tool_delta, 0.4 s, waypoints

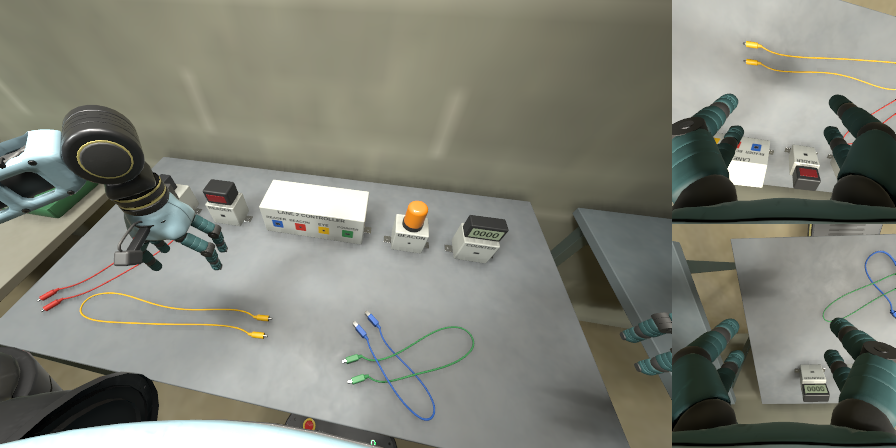R 430 344 72, 0 100 0, -98 0 20, 87, tips 19 -51 131, 19 52 131, -19 52 132, -19 -52 132. L -259 386 247, -1 100 -2, -100 -1 -2, 87, tips 19 51 131, 19 -52 131, -19 -52 131, -19 52 131. Base. Head 12 50. Camera 637, 0 77 64, 100 0 0

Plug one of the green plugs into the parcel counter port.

R499500500500500500466t500518500i500482500m500482500r500518500 L528351571501501472466t500482500i500518500m500518500r500482500 B500500500 E499500
